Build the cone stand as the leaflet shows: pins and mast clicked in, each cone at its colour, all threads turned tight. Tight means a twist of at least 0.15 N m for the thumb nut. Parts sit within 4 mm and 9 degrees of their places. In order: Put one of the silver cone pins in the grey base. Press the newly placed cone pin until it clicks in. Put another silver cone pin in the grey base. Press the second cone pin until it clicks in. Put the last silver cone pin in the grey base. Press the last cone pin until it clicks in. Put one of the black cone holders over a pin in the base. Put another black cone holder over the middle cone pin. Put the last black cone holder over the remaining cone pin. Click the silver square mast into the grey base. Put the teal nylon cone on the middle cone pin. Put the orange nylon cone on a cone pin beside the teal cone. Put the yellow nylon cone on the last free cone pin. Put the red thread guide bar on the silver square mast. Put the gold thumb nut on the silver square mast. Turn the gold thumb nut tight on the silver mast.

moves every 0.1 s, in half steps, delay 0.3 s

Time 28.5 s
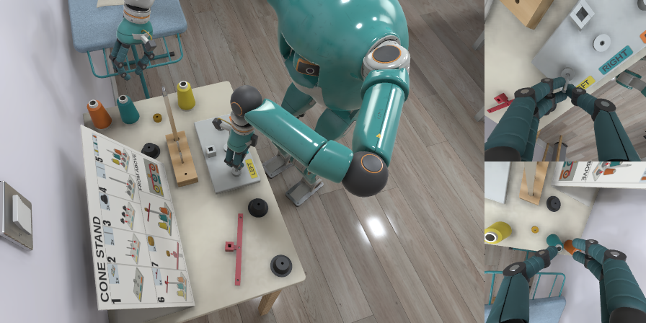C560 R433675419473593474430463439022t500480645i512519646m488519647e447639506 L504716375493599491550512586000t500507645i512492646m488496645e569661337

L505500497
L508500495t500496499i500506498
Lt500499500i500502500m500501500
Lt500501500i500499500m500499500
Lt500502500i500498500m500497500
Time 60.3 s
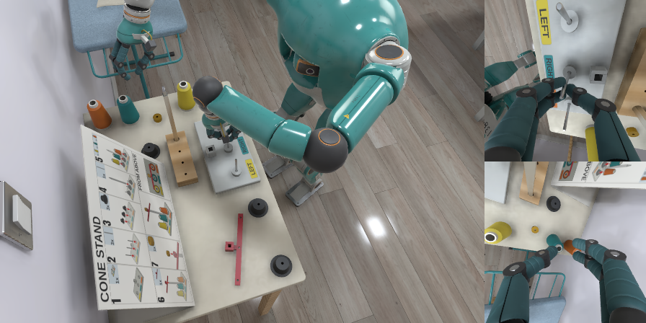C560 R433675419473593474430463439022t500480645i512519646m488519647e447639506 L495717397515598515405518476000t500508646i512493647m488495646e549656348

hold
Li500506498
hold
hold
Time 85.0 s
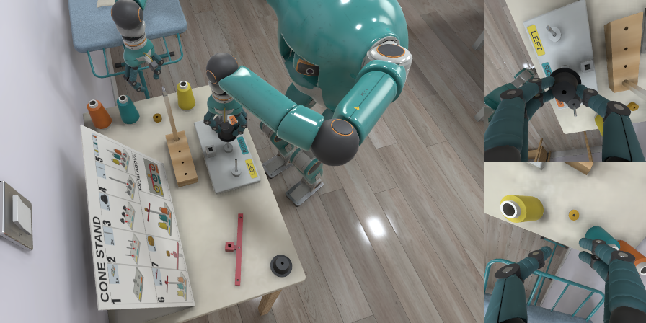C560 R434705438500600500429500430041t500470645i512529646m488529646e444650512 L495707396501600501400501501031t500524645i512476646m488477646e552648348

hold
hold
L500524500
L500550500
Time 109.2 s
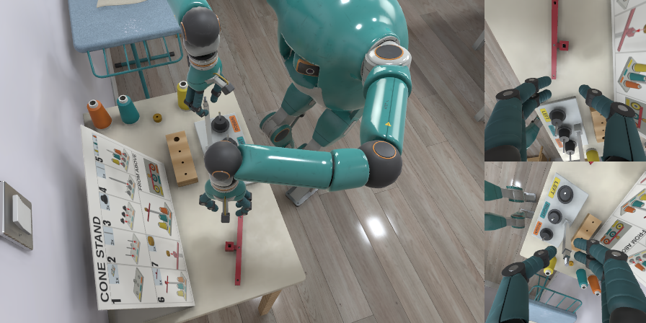C560 R484670392499600503435502424027t500478645i512521647m488522646e467629460 L498705335500600500400500500042t500530645i512471647m488471647e572651338

R421550540499494498500e456526554
R420550541497494499500
R420550541498494501500
R420550541500494500500
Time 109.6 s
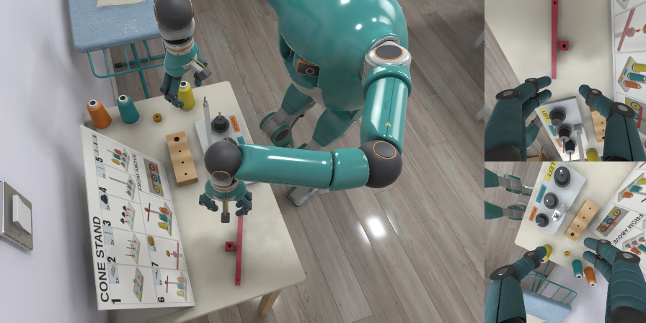C560 R470670399499600503438502422058t500462645i512537647m488536647e461629469 L498705335500600500400500500042t500530645i512471647m488471647e572651338

R420550538500496500500
R420550538498496501500
R420550541498494501500e479526542
R420550541499494498500e483524537
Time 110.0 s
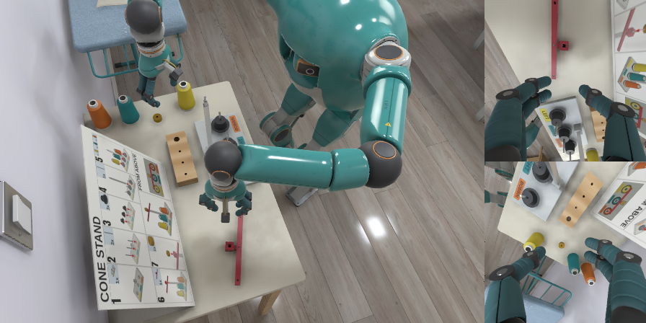C560 R452681408499600502442501419060t500461645i512538647m488538647e452636480 L498705335500600500400500500042t500530645i512471647m488471647e572651338

R420550538499494498500e486526530
R420550538498494501500e488526529
R421548540498494501500e487532525
R426544537500494500500
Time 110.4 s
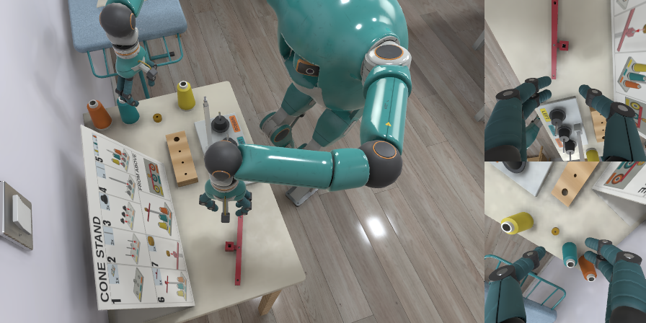C560 R434692417500600501445501416060t500461645i512538647m488538647e447642489 L498705335500600500400500500042t500530645i512471647m488471647e572651338

R454528522
hold
hold
hold
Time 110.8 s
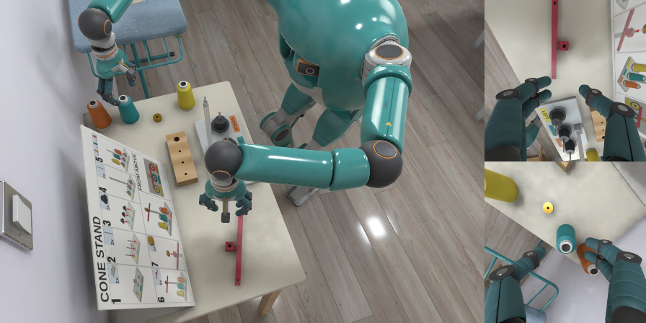C560 R417703426500600500449500414060t500461645i512538647m488538647e445649494 L498705335500600500400500500042t500530645i512471647m488471647e572650338

R506526501
R510552501498500501500t500505500i500496500m500496500
R507558500t500503500i500498500m500498500
R503550501t500506499i500495499m500495499
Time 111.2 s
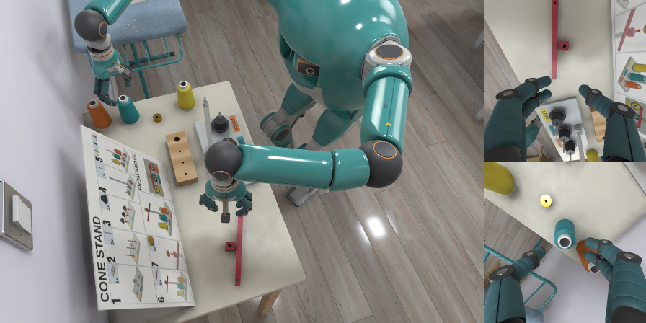C560 R415704427500600500449500414060t500461645i512538647m488538647e445650494 L498705335500600500400500500042t500530645i512471647m488471647e572651338

R502532499t500499500i500499500m500499500
Rt500499500
R500500500m500501500
Rt500504500i500496500m500496500
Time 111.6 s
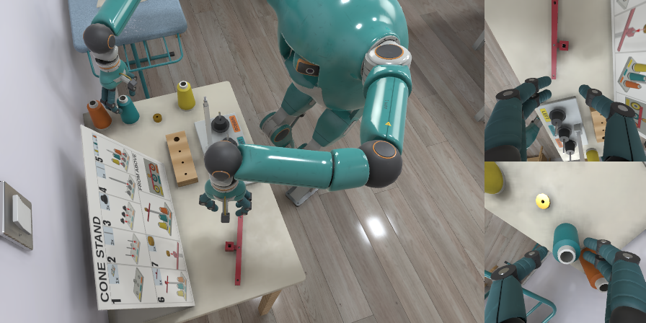C560 R416716427499600500449500414054t500464645i512536647m488535647e444655496 L498705335500600500400500500042t500530645i512471647m488471647e572651338

Ri500495500m500495500
Rt500505500i500495500
Rt500505500i500495500m500495500
Rt500505500i500495500m500495500
Rt500505500i500495500m500495500
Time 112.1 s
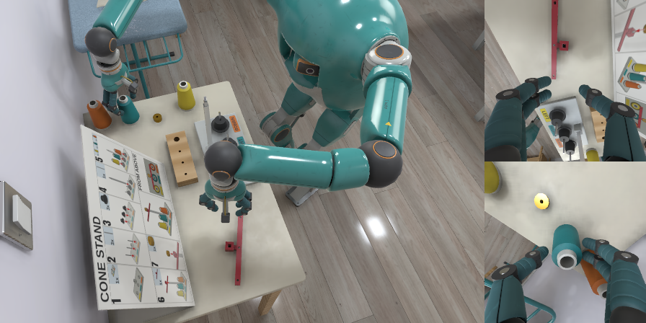C560 R416717427499600500449499414049t500466645i512533647m488532646e444655496 L498705335500600500400500500042t500530645i512471647m488471647e572650338

Rt500505500i500495500m500495500
Rt500503499i500498499m500498499
Rt500509497i500493498m500493498
Rt500515495i500489497m500489497
Rt500516495i500488497m500488497
Rt500516496i500487497m500487497
hold
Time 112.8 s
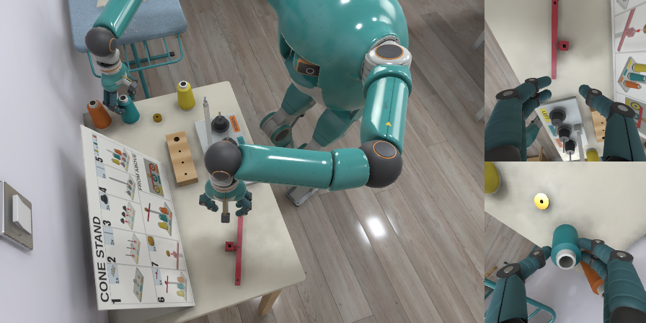C560 R416717427499600500449499414039t500471645i512527646m488527646e444655496 L498705335500600500400500500042t500530645i512471647m488471647e572651338

hold
R499462503t500516495
R500422507
R502400515500498500500e507452512
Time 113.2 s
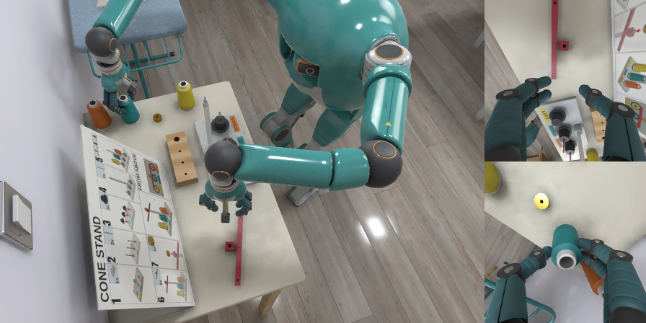C560 R416717427499600500449499414037t500473645i512526646m488527646e444655496 L498705335500600500400500500042t500530645i512471647m488471647e572650338

R505398523500496500500e508450516
R504396526500496500500e508458516
R503396524500494500500e510456508
R503398524
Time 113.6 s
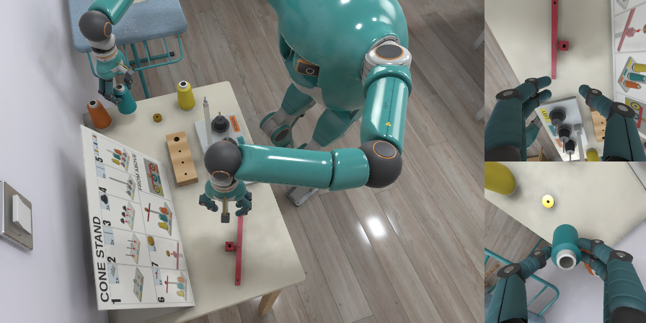C560 R417703428499600499450499413037t500473645i512526646m488527646e444649498 L498705335500600500400500500042t500530645i512471647m488471647e572651338

R505398523502496499500
R516398518502494499500
R532406510500494500500e519450500
R559430496501494502500e521448503
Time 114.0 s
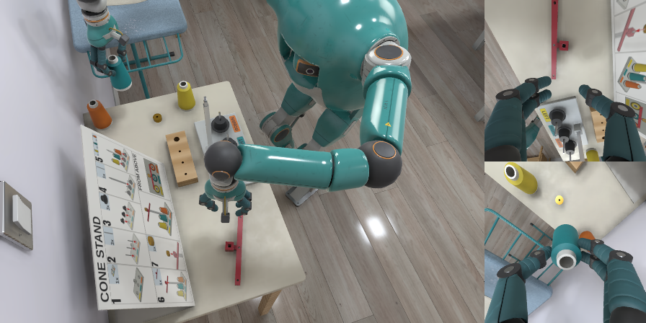C560 R417680434499600499453499412037t500473645i512526646m488527646e447639501 L498705335500600500400500500042t500530645i512471647m488471647e572651338

R583456481e523452502
R595482471502496499500e517468497
R598494464499494498500e511480488
R600500463499494498500e510484482
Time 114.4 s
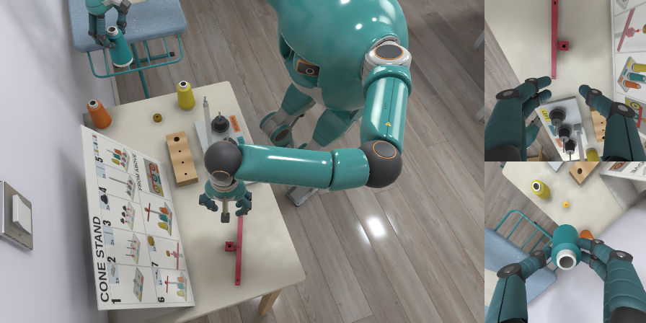C560 R425660436499600499457499410037t500473645i512526646m488527646e451629501 L498705335500600500400500500042t500530645i512471647m488471647e572651338

R600500463
R600498463500496500500
R600500463
R600500463499496498500
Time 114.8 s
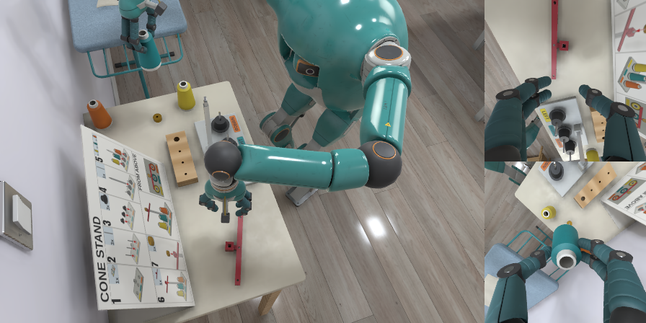C560 R447658429499600500461499408037t500473645i512526646m488527646e454624499 L498705335500600500400500500042t500530645i512471647m488471647e572651338

R597500463499494498500e523480457
R598500464502494499500e528476451
R600502463502496499500
R598510460499496498500
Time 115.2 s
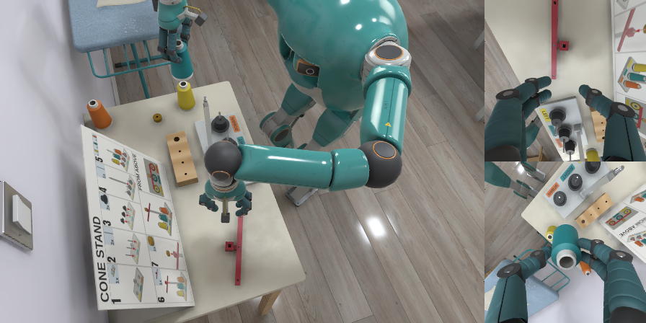C560 R471658419499600499464499407037t500473645i512526646m488527646e458619488 L498705335500600500400500500042t500530645i512471647m488471647e572651338

R587520457499494498500
R561546454499494498500
R535574454500494500500
R505590459500494500500
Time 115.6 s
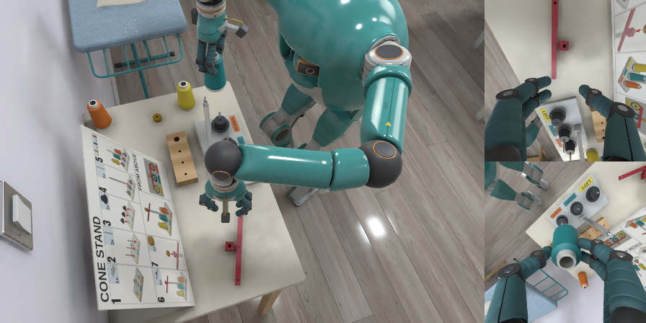C560 R491659411499600500467500406037t500473645i512526646m488527646e463616479 L498705335500600500400500500042t500530645i512471647m488471647e572651338

R487594464
R481594470499496498500
R485584476
R491550486498498501500e495522492
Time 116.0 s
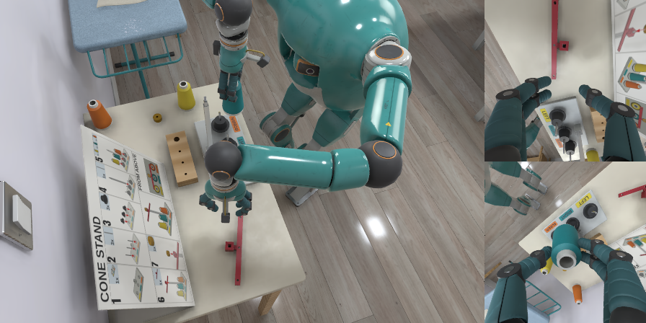C560 R499676401499600500471500404037t500473645i512526646m488527646e465625466 L498705335500600500400500500042t500530645i512471647m488471647e572651338

hold
R500498500
hold
R500504500
